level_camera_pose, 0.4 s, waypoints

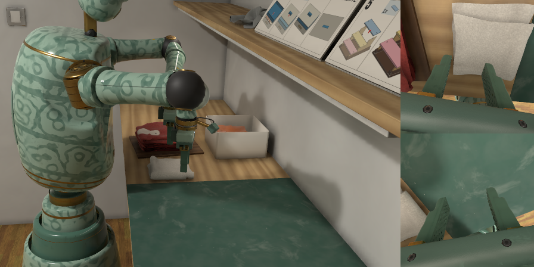R -18 561 1241, 0 100 0, -7 0 -100, 52. L -78 569 1484, -1 100 9, 1 9 -100, 43. Base. Camera 693, 2 35 94, 100 -5 0
R495640560500600500493500400052 L481642621499600509501509400043 B500500500

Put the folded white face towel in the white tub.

R501638546500600500485500401060 L483651602498598518511518402043
